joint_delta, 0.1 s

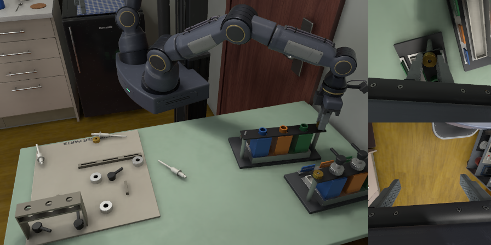R joints 20 -22 18 115 -13 86 -2, 250 -278 305, 0 0 -100, 0 100 0, 110. L joints 126 41 -4 45 16 78 -169, -271 692 134, 0 0 -100, 63 78 0, 25. Torso joints 533. Base. Camera 510 1196 775, -37 -69 -62, -88 47 1

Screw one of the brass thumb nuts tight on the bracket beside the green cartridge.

L500500500500500500500515 B500500500
